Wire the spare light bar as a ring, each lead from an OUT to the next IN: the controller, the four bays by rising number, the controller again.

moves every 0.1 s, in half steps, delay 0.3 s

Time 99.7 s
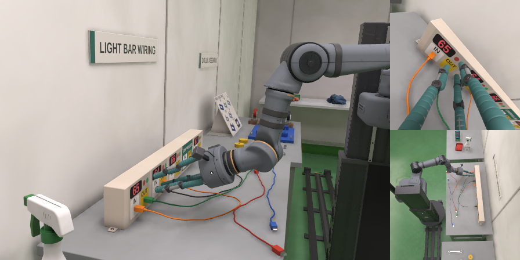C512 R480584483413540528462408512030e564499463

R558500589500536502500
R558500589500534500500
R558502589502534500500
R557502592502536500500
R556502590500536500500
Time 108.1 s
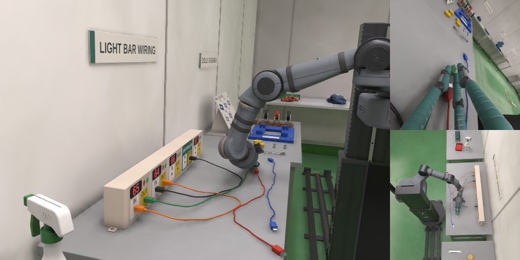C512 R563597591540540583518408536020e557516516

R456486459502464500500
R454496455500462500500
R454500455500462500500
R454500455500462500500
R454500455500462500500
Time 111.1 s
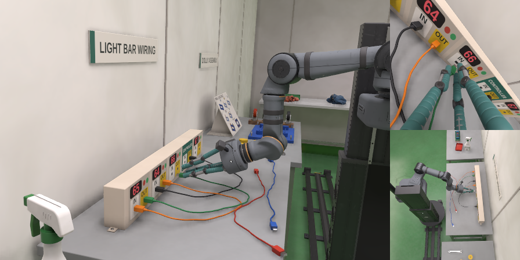C512 R497593536412540525461408511020e567505514

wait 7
R494500501
R488502502498500500500
R484502503
R484502503
R486500502
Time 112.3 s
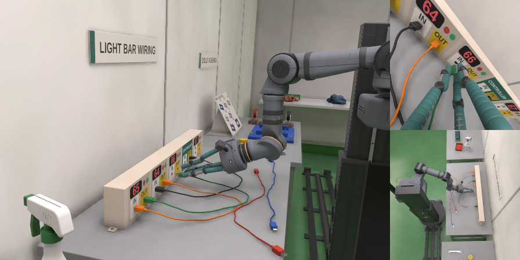C512 R496593536412540525462408511020e567505514

R489500504
R495500507
R499500508
R495500507
R489500504
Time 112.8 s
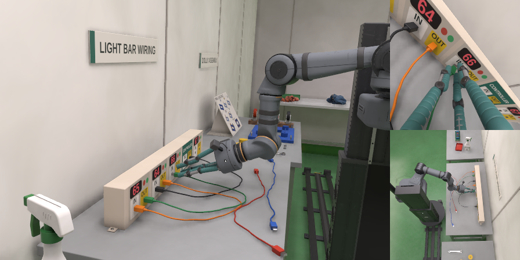C512 R493593537412540525461408511020e565505514

R482500503
R481500505
R479500506
R479500506
R479500508
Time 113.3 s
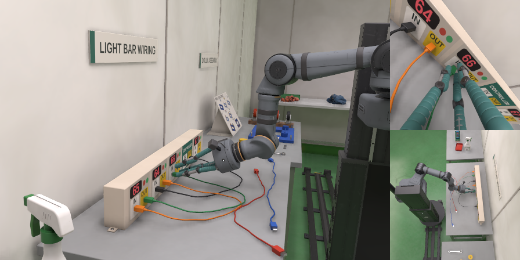C512 R491593538412540525461409512020e564505514

R477502508
hold
R483500505
R490500504
R498500500
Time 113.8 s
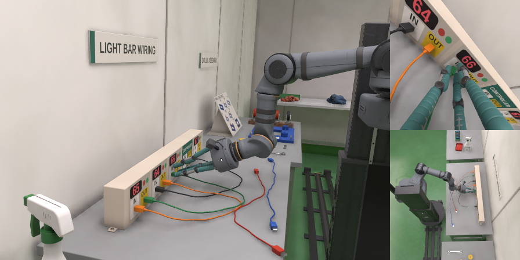C512 R490593538412541524461409512020e564505514

R502500500
R506498499
R508498499
hold
hold
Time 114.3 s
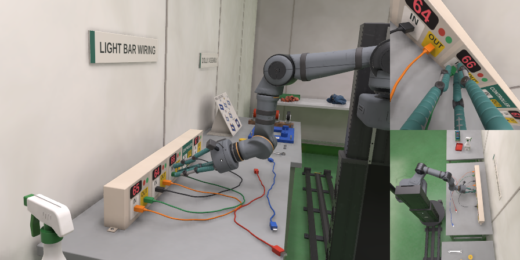C512 R490593538412540525461408511020e564506514

hold
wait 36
R508498499500500500510
hold
hold
hold
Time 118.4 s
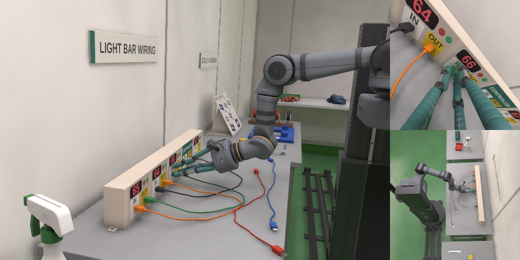C512 R490593538412540524462408511020e564506514

hold
R504490497
R508476497
R517460495
R529450491500498500500
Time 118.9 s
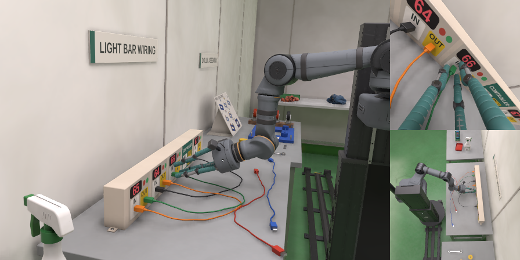C512 R491593538412540524462408511030e565505514

R539460481500490500500
R546480474500480500500
R547494469500470500500
R547500465500462500500
R548502461498460500500
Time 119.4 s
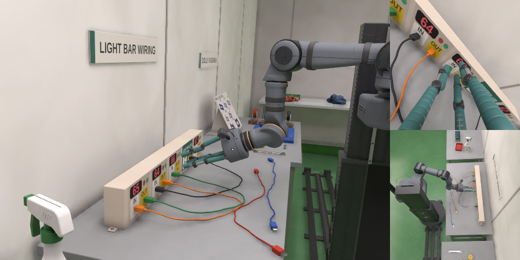C512 R498583534411540520461408509030e568495515

R548500461498460500500
R546500461500458500500
R544502462500458500500
R546502461500458500500
R546502461498458500500
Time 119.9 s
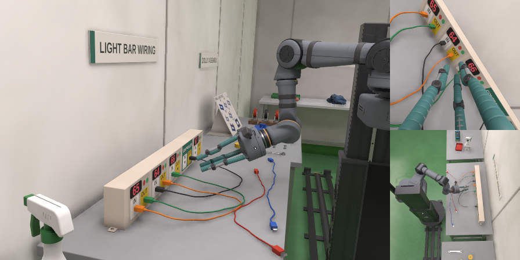C512 R511582525409540490460408496030e577494531

R546502461498460500500
R544502462500460500500
R544500462500458500500
R546502461500458500500
R546502463500460500500
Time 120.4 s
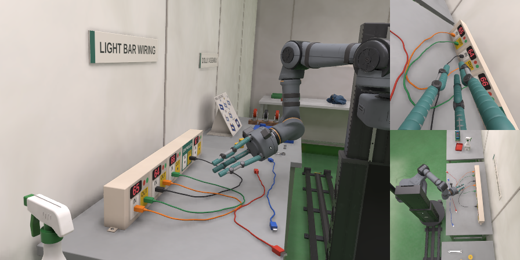C512 R523583514418540458465408482030e583494544

R544502462500460498500
R544500462500460498500
R544500462500460500500
R544500462500460500500
R544500462500460500500
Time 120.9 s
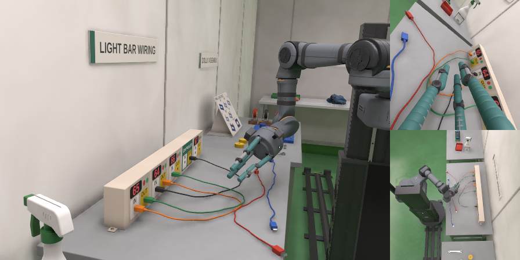C512 R535583504439540431473408471030e582495550

R542502462500460500500
R542504462500460500500
R542514462500462500500
R544524462500462500500
R539532465500466500500
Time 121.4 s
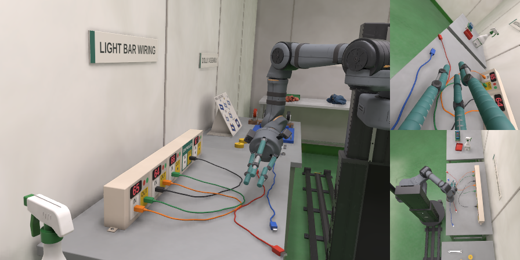C512 R547583494468539414486408463030e576495550

R532538472500472500500
R521532482500480500500e486532478
R511522492
R503510495502498500500
R500504498
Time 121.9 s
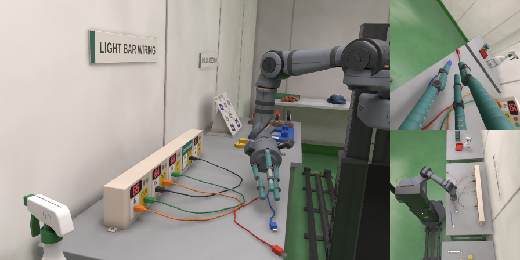C512 R557590485495539408498408461030e567503545

hold
hold
R499500480
R497502458
R494508444500498500500
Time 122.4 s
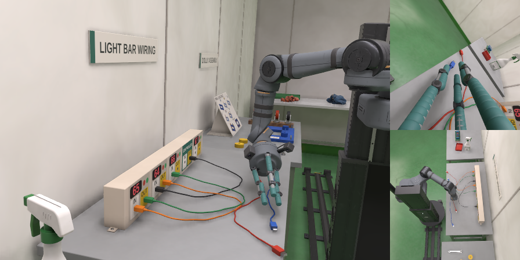C512 R557593484498539408499408461030e567506543

R493512446
R495520458
R497526474
R500526488
R500524498
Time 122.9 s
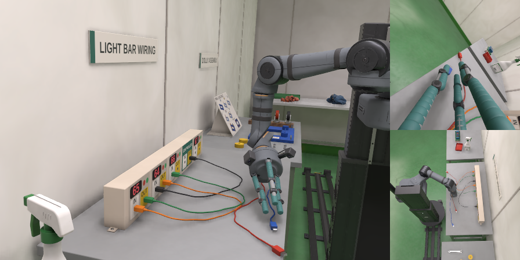C512 R556595473499539408499408461030e563507536

R500518500
R498512500500500500480
R498506500
R500504502
hold
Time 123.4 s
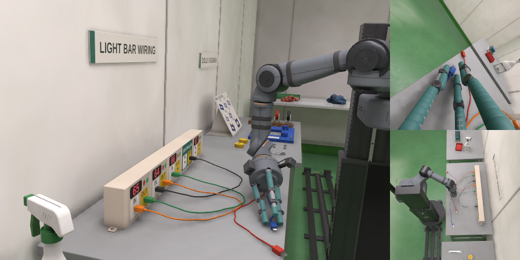C512 R556601470498539408499408461030e562513533

R500502500
hold
hold
hold
hold
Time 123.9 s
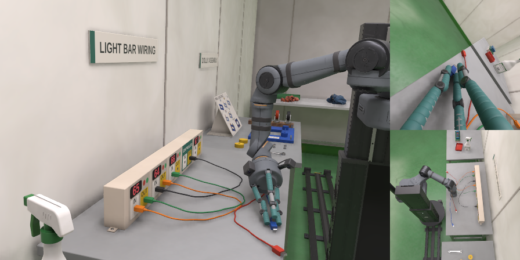C512 R556601470498539408499408461020e562514533

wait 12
R500484500
R498462500500502500500
R495438507500506500500
R491426518500510500500
R481440532498520500500e528446521
R471466546496530501500e538474532
R467486553498534500500
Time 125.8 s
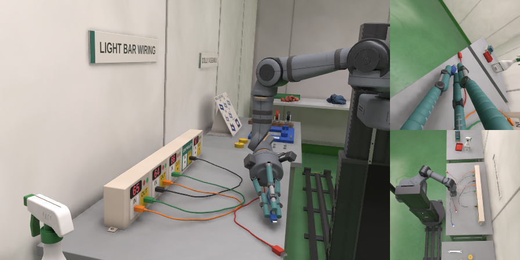C512 R555594471496540408498408460020e563506534

R464496559500536500500
R463500557500538500500
R465500557498538500500
R465500557500538500500
R465500555500536500500
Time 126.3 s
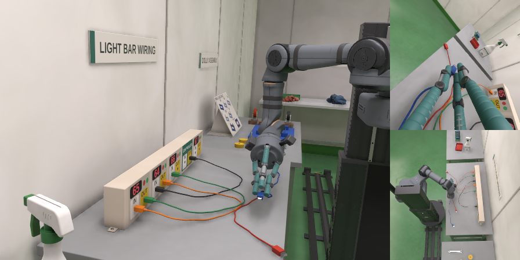C512 R549585481475539411490408462020e572497543

R465500555500536500500
R465500557500538500500e533500504
R465500557500538500500
R465500555500538500500
R463500555500538500500
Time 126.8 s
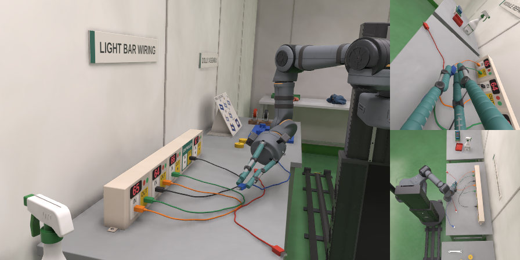C512 R538585498444539427476408469020e580497550

R463500555500536500500
R465500555500536500500
R465500557500538500500
R465500555500538502500
R465500553500538502500
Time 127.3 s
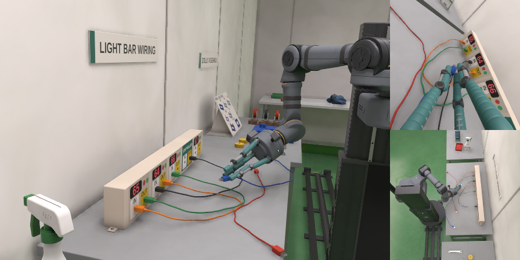C512 R529585513423539450467408479020e586497550

R463500555500538500500
R463500555500538500500
R459500556500538500500
R455502557500538500500
R449512558500538500500
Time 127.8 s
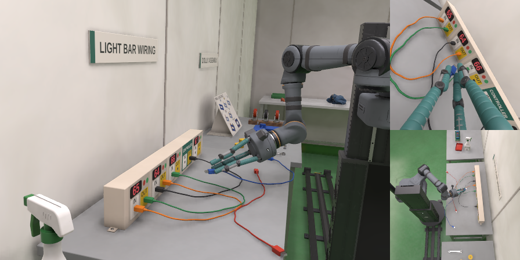C512 R519585529410539479462408492020e584497546

R449522558500538500500
R454528551502534500500
R460528539502528500500
R474522525500518500500
R486516511500508500500
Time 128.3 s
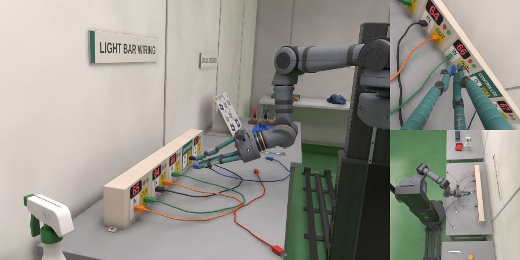C512 R507588545409539511461408506020e575500535

hold
hold
hold
hold
hold
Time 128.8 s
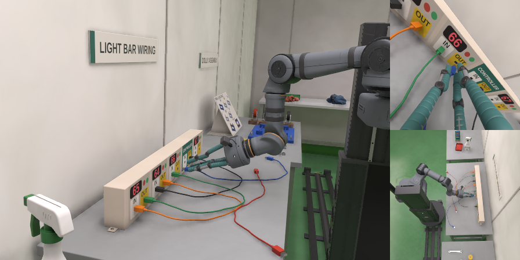C512 R501593551411539524462408511020e571505529

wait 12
R498500500
R492502501500502500500
R488504502
R484502501500502500500
R485502505
R487500504
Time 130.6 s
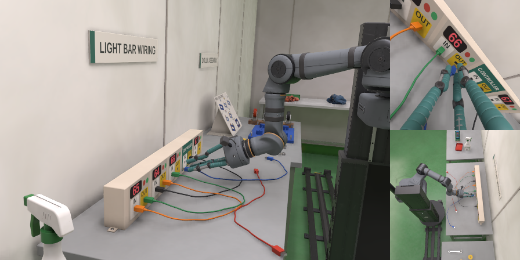C512 R500593551411539524462408511020e570505528

R489500504
R495500507
R496500511
R492500510
R485500505
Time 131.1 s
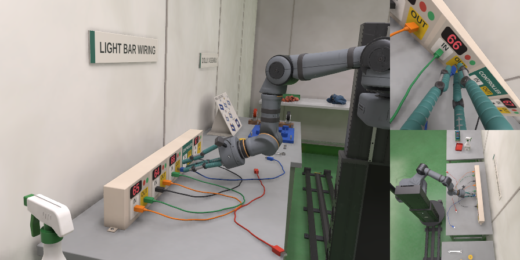C512 R497593552412539525462408511020e568506527

R484500503
R482500503
R480500503
R481500505
hold
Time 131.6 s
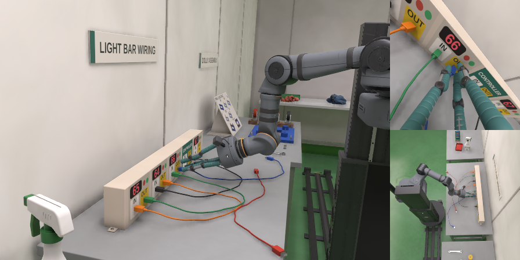C512 R495593553412539525462408512020e568506527

hold
hold
hold
hold
hold
hold
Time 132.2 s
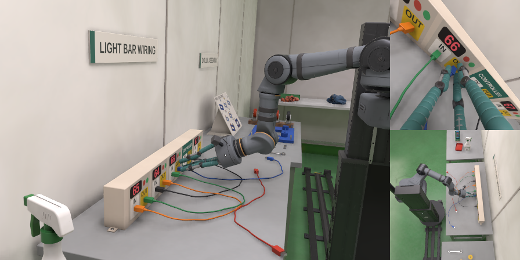C512 R494593553412540525462408512020e567506527

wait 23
R483500505
R479500506
hold
R481500505
R487500504
R494500501
R500500500
R504500499
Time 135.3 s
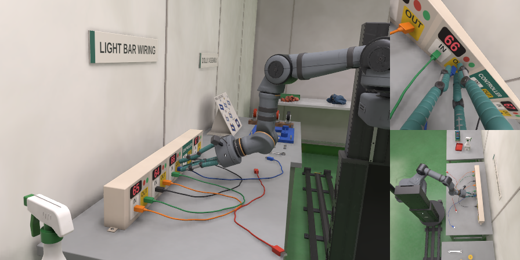C512 R494593553412541525461409512020e567506527

hold
R504500499
hold
hold
hold
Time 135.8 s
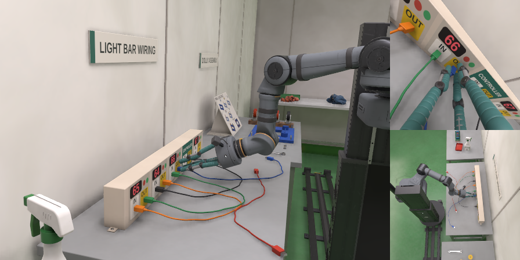C512 R494593553411539525462408511020e567506527

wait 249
R504500499500500500510
hold
hold
hold
hold
R502492498
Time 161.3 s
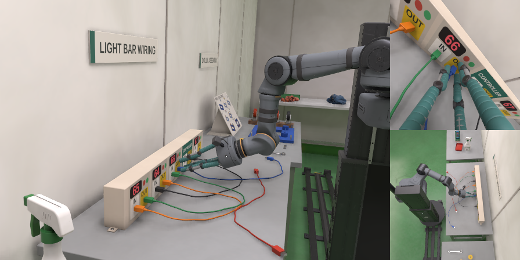C512 R495593553411539525463408511028e568507527

R508478497
R518462497500502500500
R530450497
R526458497
hold
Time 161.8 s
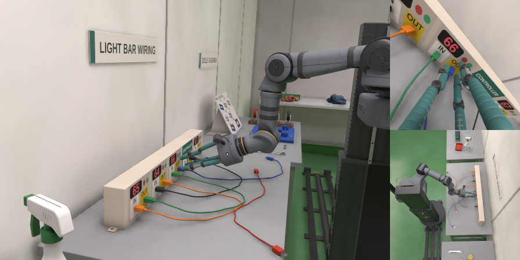C512 R496590552411539525463408511030e568504527

R500498500
R514500508500502498500
R546494520499508496500
R576492538497514496500
R588496550497518494500
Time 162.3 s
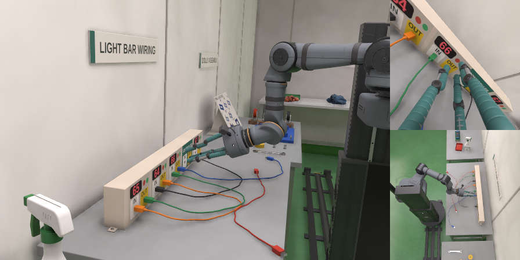C512 R500584552412539526462408512030e571496527

R588500560497518492500
R586502562497520492500
R588502564497520492500
R588500564497520492500
R586500564497520492500
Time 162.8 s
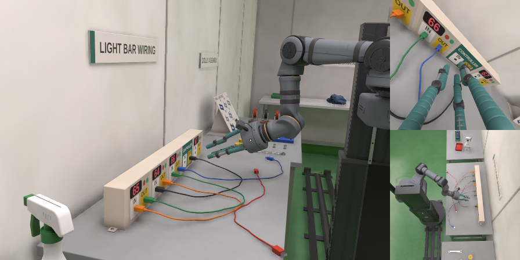C512 R521583564419545537460411519030e580491534

R586502562497520492500
R586500562495520493500
R586500562495520493500
R588500562495520493500
R588500562495520493500
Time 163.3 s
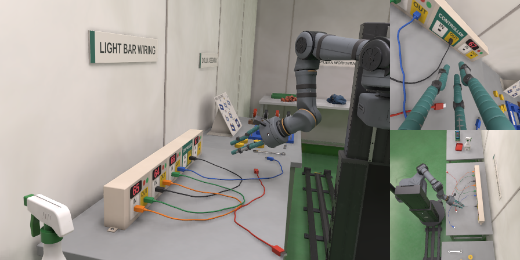C512 R545583581430551550458414530030e594486545

R588500564495522493500
R586502562495522493500
R586506562493520495500
R588512564493520495500
R583518558495520495500
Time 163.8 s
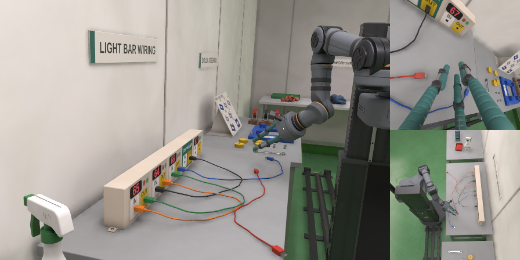C512 R569583597444558559460419542030e608481553

R569522549495516495500
R551520536495512497500
R528516521
R510510508500504498500
Re511502561
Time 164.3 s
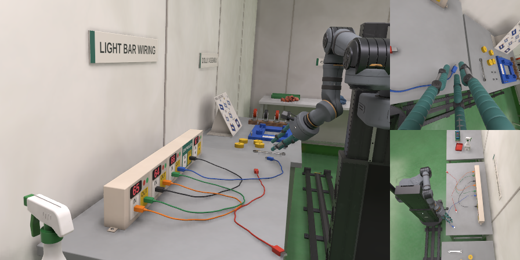C512 R590587612457564564465423553030e620481560

Re510498559
R502500498500500500500
hold
hold
R497500515500494500500
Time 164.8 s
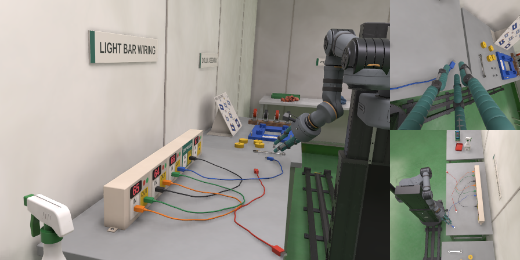C512 R592589614459564565465423554030e622483561

R491502528500488500500
R486510537500484500500
R484518535500482500500
R486528527500488500500
R491536516500492500500
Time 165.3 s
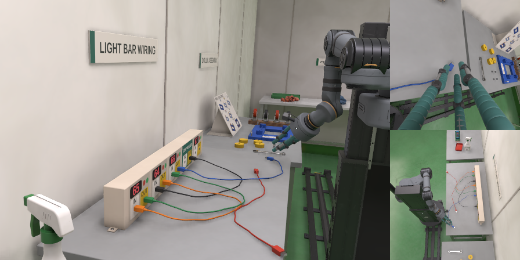C512 R591589618455564562462423552030e622483563

R495538507
R500534502
R500524500
R500516500500502500480
R500510500
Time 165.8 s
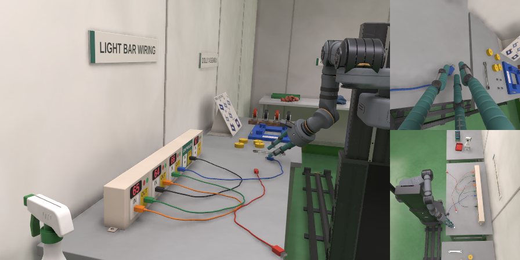C512 R588597623450564558458424549030e623491569

hold
R500502500
hold
hold
hold
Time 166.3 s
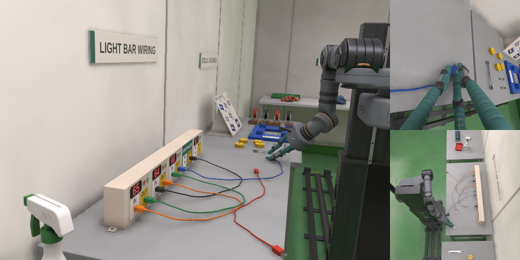C512 R588601623450564558458424549020e623496570

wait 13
R500482500
R498462498500498500500
R487438498500496500500
R472426493500492500500
R449442487500488500500
R427468480500482500500e458468505
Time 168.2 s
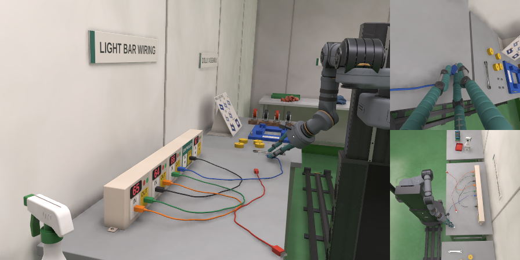C512 R588597623450564558458424549020e623492569

R415488478500478500500
R413496479500478500500
R413500477500478500500
R412500475500478500500
R411500477500478500500
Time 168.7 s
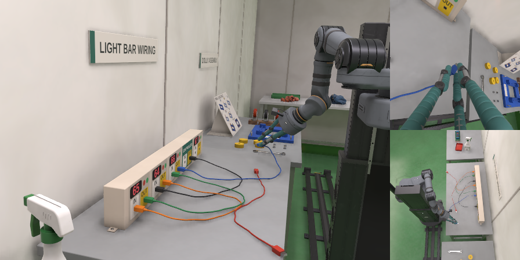C512 R573585619443565551452424543020e614480568

R411500477500478500500
R409500477500478500500
R405502478500480500500
R401512479500478500500
R399520479500478500500
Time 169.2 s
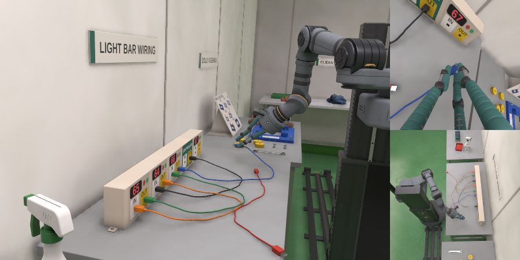C512 R551585613435565539444424534020e600481567

R410528483500482500500
R427528486500486502500
R456522493500492502500
R479514498
R494506501
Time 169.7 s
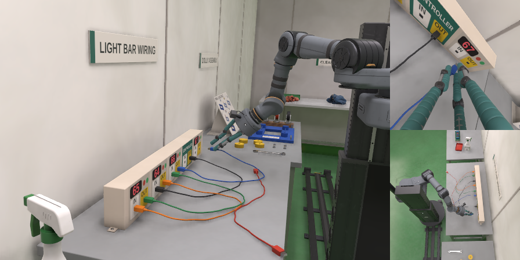C512 R523589607429566524437425521020e584486567

hold
hold
R500500500500498500500
hold
hold
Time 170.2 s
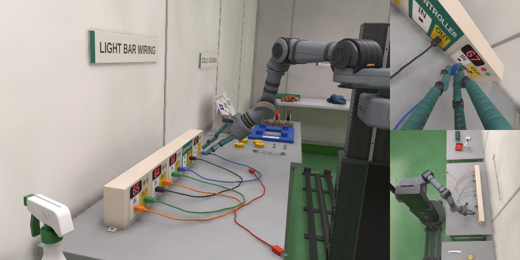C512 R516593606427565522437424519020e580491568

hold
hold
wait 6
R494500501502500498500
R486502500504500497500
R482502501
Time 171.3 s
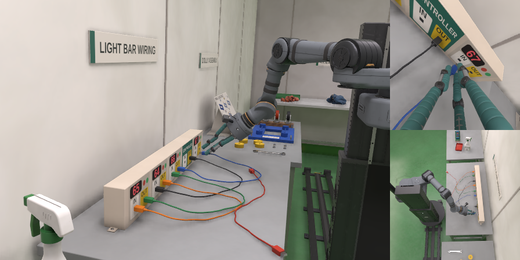C512 R516593606427565521437424518020e580491568

R484502503502500498500
R486500502
R487500504
R494500509
R500500510
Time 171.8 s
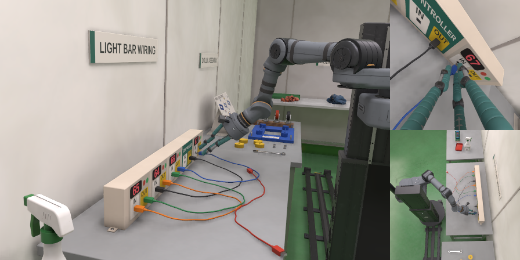C512 R513593607429566522436425517020e578492567

R499500506
R494500503500502502509
R494500501504502510500
R496500501508500521500
R500498500509500527500
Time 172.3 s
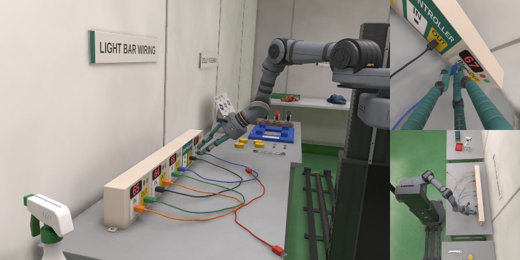C512 R511593607428566521436425517020e577492568

R500500500506500525500
R502500500506500523500
R502500500506500523500
R502500500504500513500
hold
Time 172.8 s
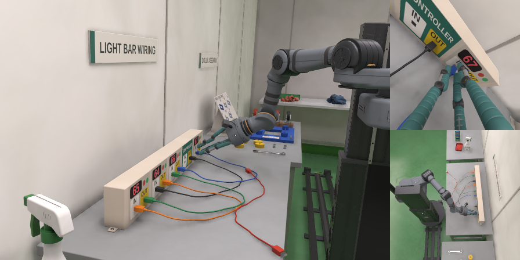C512 R511593608418552525450415513021e581501567

R500498500500500500500
R500500500
hold
R500500500500500500490
hold
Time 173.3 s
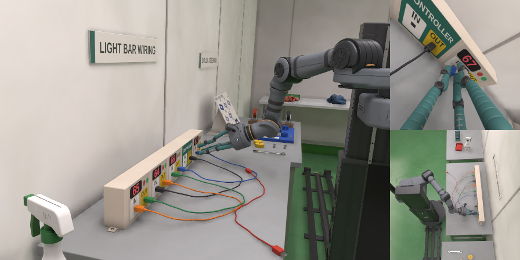C512 R511593608413542526459409510021e584507567

hold
hold
hold
hold
hold
